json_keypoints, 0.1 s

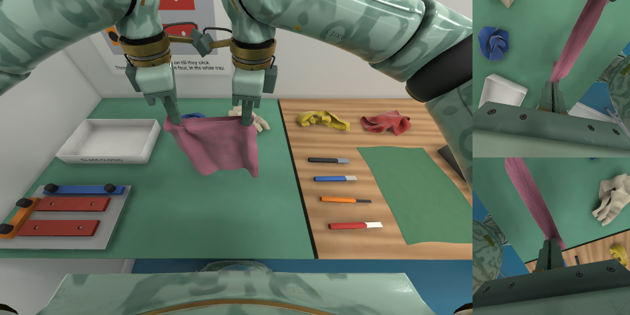R 444 -24 1049, 0 1 -100, 99 -15 0, 2. L 446 136 1053, 0 0 -100, -96 -27 0, 2. Base. Head 0 55. Camera 168 0 1291, 57 0 -82, 0 -100 0
{"right": {"points": [444.6, -25.1, 1168.6, 433.1, -22.2, 1048.6, 455.3, -25.7, 1048.5]}, "left": {"points": [446.2, 136.1, 1173.0, 435.3, 132.6, 1053.0, 456.4, 138.5, 1052.9]}, "base": [0.0, 0.0, 0.000], "head": [-0.001, 0.960]}

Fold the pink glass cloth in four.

{"right": {"points": [444.6, -25.2, 1168.6, 431.5, -22.1, 1048.6, 456.8, -26.0, 1048.5]}, "left": {"points": [446.2, 136.2, 1173.0, 433.9, 132.3, 1053.0, 457.8, 139.0, 1052.9]}, "base": [0.0, 0.1, 0.000], "head": [-0.004, 0.961]}
